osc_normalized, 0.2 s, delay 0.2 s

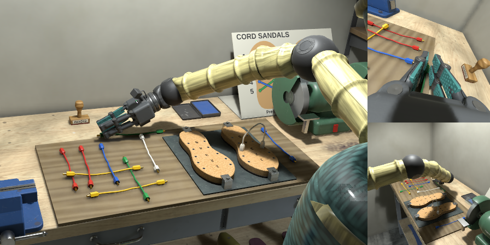R 1009 -106 901, 25 87 -43, 96 -27 1, 13. Camera -191 627 1652, 67 -58 -46, -62 -78 8

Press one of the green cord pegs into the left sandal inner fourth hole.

[-0.027, -0.024, 0.321, -0.139, 0.044, 0.004, 0.99]
